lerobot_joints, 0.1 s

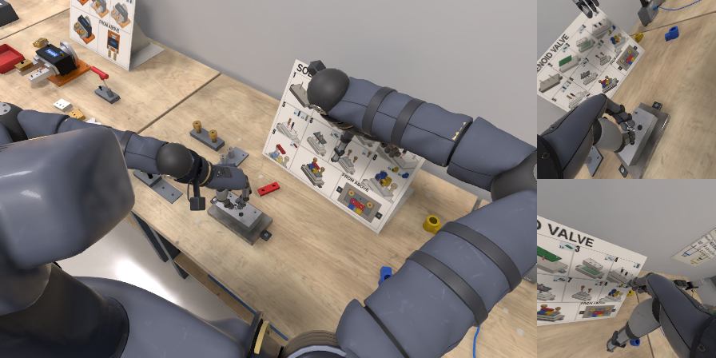R joints 113 42 -108 106 -106 103 -61, 543 -256 251, 0 0 -100, 50 -87 0, 96, tips 15 -12 123, 21 106 124, 4 106 125, -13 107 122, -28 104 102. L joints 90 36 -107 118 57 -44 41, 450 16 93, 0 0 -100, -57 82 0, 5, tips 15 -35 124, 24 -54 125, 7 -55 125, -10 -40 63, -21 -39 57. Torso joints 758. Base. Camera 22 -191 799, 59 16 -79, 23 -97 -3
{"right_j1.pos": 113.3, "right_j2.pos": 42.2, "right_j3.pos": -107.7, "right_j4.pos": 106.4, "right_j5.pos": -106.1, "right_j6.pos": 102.6, "right_j7.pos": -61.1, "right_grip.pos": 100, "right_thumb_x.pos": 15.0, "right_thumb_y.pos": -12.0, "right_thumb_z.pos": 123.1, "right_index_x.pos": 21.1, "right_index_y.pos": 105.6, "right_index_z.pos": 124.2, "right_middle_x.pos": 4.0, "right_middle_y.pos": 106.2, "right_middle_z.pos": 125.3, "right_ring_x.pos": -12.5, "right_ring_y.pos": 106.7, "right_ring_z.pos": 121.6, "right_little_x.pos": -28.1, "right_little_y.pos": 104.4, "right_little_z.pos": 102.2, "left_j1.pos": 89.9, "left_j2.pos": 36.3, "left_j3.pos": -107.3, "left_j4.pos": 118.3, "left_j5.pos": 57.4, "left_j6.pos": -43.7, "left_j7.pos": 41.0, "left_grip.pos": 5, "left_thumb_x.pos": 14.7, "left_thumb_y.pos": -34.5, "left_thumb_z.pos": 124.4, "left_index_x.pos": 24.1, "left_index_y.pos": -54.4, "left_index_z.pos": 125.1, "left_middle_x.pos": 6.7, "left_middle_y.pos": -54.6, "left_middle_z.pos": 124.9, "left_ring_x.pos": -9.7, "left_ring_y.pos": -40.2, "left_ring_z.pos": 63.3, "left_little_x.pos": -21.3, "left_little_y.pos": -39.0, "left_little_z.pos": 57.3, "t1.pos": 757.9, "forward.pos": 0.0, "left.pos": 0.0, "turn_left.pos": 0.0}

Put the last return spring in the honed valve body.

{"right_j1.pos": 113.4, "right_j2.pos": 42.1, "right_j3.pos": -107.6, "right_j4.pos": 106.4, "right_j5.pos": -106.0, "right_j6.pos": 102.6, "right_j7.pos": -61.1, "right_grip.pos": 100, "right_thumb_x.pos": 14.9, "right_thumb_y.pos": -11.9, "right_thumb_z.pos": 123.1, "right_index_x.pos": 21.1, "right_index_y.pos": 105.6, "right_index_z.pos": 124.3, "right_middle_x.pos": 3.9, "right_middle_y.pos": 106.2, "right_middle_z.pos": 125.3, "right_ring_x.pos": -12.6, "right_ring_y.pos": 106.7, "right_ring_z.pos": 121.6, "right_little_x.pos": -28.2, "right_little_y.pos": 104.3, "right_little_z.pos": 102.2, "left_j1.pos": 87.5, "left_j2.pos": 34.5, "left_j3.pos": -106.9, "left_j4.pos": 117.5, "left_j5.pos": 54.0, "left_j6.pos": -44.2, "left_j7.pos": 43.8, "left_grip.pos": 3, "left_thumb_x.pos": 14.7, "left_thumb_y.pos": -36.2, "left_thumb_z.pos": 124.5, "left_index_x.pos": 23.4, "left_index_y.pos": -53.9, "left_index_z.pos": 125.3, "left_middle_x.pos": 6.6, "left_middle_y.pos": -54.2, "left_middle_z.pos": 124.3, "left_ring_x.pos": -9.8, "left_ring_y.pos": -40.3, "left_ring_z.pos": 63.1, "left_little_x.pos": -21.1, "left_little_y.pos": -39.0, "left_little_z.pos": 57.3, "t1.pos": 757.8, "forward.pos": 0.0, "left.pos": 0.0, "turn_left.pos": 0.0}
